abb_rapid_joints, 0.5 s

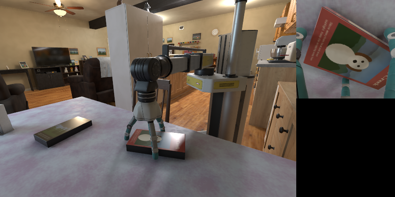R joints -49 171 170 0 -90 -109, 559 594 20, 0 0 -100, -93 36 0, 142, tips 0 -82 147, 71 41 147, -71 41 147. Torso joints 536. Camera 597 1009 302, -10 -95 -29, -99 11 -3
MoveAbsJ [-49.4,170.5,170.5,0.0,-89.7,-109.2], vmax, fine, tool0;
g_MoveTo 142.1;
Set_thumb [0.0,-81.8,146.7];
Set_index [70.7,40.8,146.7];
Set_middle [-70.7,40.8,146.7];
Set_torso [536.4];

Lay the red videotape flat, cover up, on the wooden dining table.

g_MoveTo 125.3;
Set_thumb [0.0,-71.4,146.9];
Set_index [60.4,34.8,147.1];
Set_middle [-60.4,34.8,147.1];
